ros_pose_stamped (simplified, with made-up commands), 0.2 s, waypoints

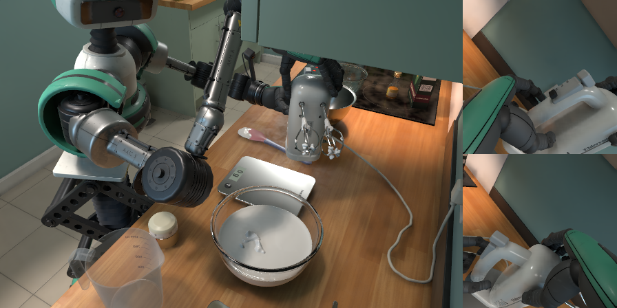R 527 -225 298, 19 -3 -98, 98 -10 20, 74, tips 15 5 125, 21 94 126, 4 94 125, -12 93 122, -28 90 109. L 541 -161 211, 22 -97 1, -97 -22 -2, 52, tips 15 -13 124, 24 -80 126, 7 -80 126, -10 -40 66, -21 -39 60. Base. Camera 341 -878 632, 3 80 -61, 100 -4 0
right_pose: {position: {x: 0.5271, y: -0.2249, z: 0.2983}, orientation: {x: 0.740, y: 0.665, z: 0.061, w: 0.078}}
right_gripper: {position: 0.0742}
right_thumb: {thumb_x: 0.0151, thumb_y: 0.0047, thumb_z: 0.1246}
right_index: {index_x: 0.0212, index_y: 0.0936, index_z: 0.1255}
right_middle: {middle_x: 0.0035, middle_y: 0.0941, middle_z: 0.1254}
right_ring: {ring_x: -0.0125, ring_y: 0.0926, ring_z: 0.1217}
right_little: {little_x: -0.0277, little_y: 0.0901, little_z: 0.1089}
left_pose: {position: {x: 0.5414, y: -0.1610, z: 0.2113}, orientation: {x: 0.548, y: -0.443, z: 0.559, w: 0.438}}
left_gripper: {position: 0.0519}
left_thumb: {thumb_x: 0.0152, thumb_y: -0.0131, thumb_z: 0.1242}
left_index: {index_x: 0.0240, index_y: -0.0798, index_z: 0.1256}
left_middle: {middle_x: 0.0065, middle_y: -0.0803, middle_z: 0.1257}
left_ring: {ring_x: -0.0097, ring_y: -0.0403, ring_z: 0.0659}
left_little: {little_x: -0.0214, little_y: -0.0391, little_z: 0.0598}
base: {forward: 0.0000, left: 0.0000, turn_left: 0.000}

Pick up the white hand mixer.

right_pose: {position: {x: 0.5258, y: -0.2242, z: 0.3019}, orientation: {x: 0.741, y: 0.664, z: 0.062, w: 0.079}}
right_gripper: {position: 0.0597}
right_thumb: {thumb_x: 0.0182, thumb_y: 0.0597, thumb_z: 0.1086}
right_index: {index_x: 0.0203, index_y: 0.0628, index_z: 0.1234}
right_middle: {middle_x: 0.0044, middle_y: 0.0768, middle_z: 0.1240}
right_ring: {ring_x: -0.0119, ring_y: 0.0851, ring_z: 0.1222}
right_little: {little_x: -0.0276, little_y: 0.0908, little_z: 0.1088}
left_pose: {position: {x: 0.5407, y: -0.1598, z: 0.2119}, orientation: {x: 0.548, y: -0.443, z: 0.559, w: 0.438}}
left_gripper: {position: 0.0511}
left_thumb: {thumb_x: 0.0152, thumb_y: -0.0150, thumb_z: 0.1242}
left_index: {index_x: 0.0240, index_y: -0.0783, index_z: 0.1256}
left_middle: {middle_x: 0.0065, middle_y: -0.0783, middle_z: 0.1257}
left_ring: {ring_x: -0.0097, ring_y: -0.0397, ring_z: 0.0653}
left_little: {little_x: -0.0207, little_y: -0.0391, little_z: 0.0592}
base: {forward: -0.0001, left: 0.0001, turn_left: 0.000}
